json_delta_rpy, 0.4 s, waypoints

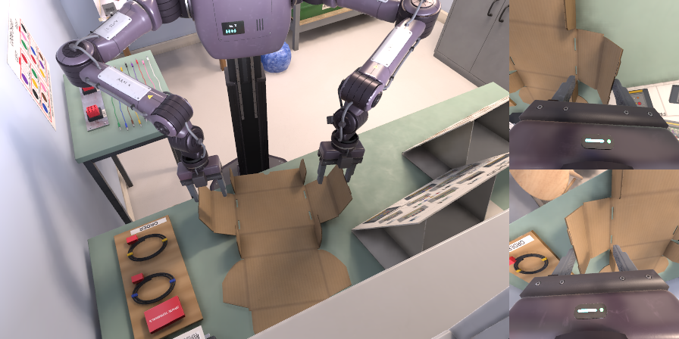R 514 -165 968, 14 12 -98, 2 99 12, 71. L 519 192 968, 13 -12 -98, 1 99 -12, 71. Base. Camera 1094 -66 1764, -63 4 -78, 13 99 -6

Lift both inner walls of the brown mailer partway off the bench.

{"right": {"position": {"x": 1.2, "y": 63.1, "z": 34.2}, "rotation": {"roll": 0.2, "pitch": 0.1, "yaw": 0.1}}, "left": {"position": {"x": -1.8, "y": -63.3, "z": 34.1}, "rotation": {"roll": -0.1, "pitch": 0.2, "yaw": -0.1}}, "base": {"forward": -0.1, "left": 0.0, "turn_left": 0.0}}
